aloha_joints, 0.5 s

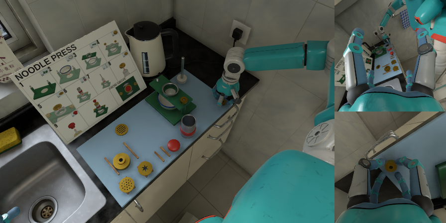R joints 19 85 -41 102 81 -68 15, 347 -516 32, 0 0 -100, 99 12 0, 35, tips 0 -24 123, 24 0 123, 0 24 123, -24 0 123. L joints 28 42 0 109 -51 85 -120, 364 188 342, -22 -97 -14, -93 16 34, 126, tips 0 73 123, 73 0 123, 0 -73 123, -73 0 123. Torso joints 494. Base. Camera 158 40 771, 37 -41 -83, -76 -65 -1
[0.488, 0.732, -0.002, 1.908, -0.896, 1.478, -2.092, 1.00, 0.000, 0.073, 0.123, 0.073, 0.000, 0.123, 0.000, -0.073, 0.123, -0.073, 0.000, 0.123, 0.326, 1.491, -0.722, 1.788, 1.411, -1.178, 0.257, 0.28, 0.000, -0.024, 0.123, 0.024, 0.000, 0.123, 0.000, 0.024, 0.123, -0.024, 0.000, 0.123, 0.494, 0.000, 0.000, 0.000]

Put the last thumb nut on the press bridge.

[0.490, 0.731, -0.004, 1.907, -0.897, 1.477, -2.091, 1.00, 0.000, 0.073, 0.123, 0.073, 0.000, 0.123, 0.000, -0.073, 0.123, -0.073, 0.000, 0.123, 0.323, 1.461, -0.735, 1.763, 1.387, -1.166, 0.252, 0.19, 0.000, -0.018, 0.123, 0.016, 0.000, 0.123, 0.000, 0.018, 0.123, -0.018, 0.000, 0.123, 0.494, 0.000, 0.000, 0.000]
